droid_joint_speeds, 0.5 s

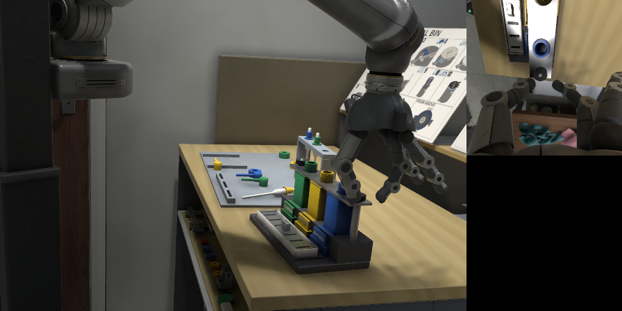R joints 75 60 8 60 -28 71 -63, 293 -675 977, 0 0 -100, 92 -40 0, 32, tips 0 -29 176, 30 123 159, 0 26 178, -30 125 156. Torso joints 866. Base. Camera -449 -1146 1234, 64 73 -24, 76 -65 6

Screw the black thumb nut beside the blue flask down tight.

[-0.04, -0.13, 0.01, 0.26, 0.04, -0.15, 0.13, 0.78, 0.000, 0.000, 0.000, 0.000, 0.000, 0.000, 0.000, 0.006, 0.002, 0.000, 0.000, 0.000, 0.000, 0.000, 0.000, -0.002]
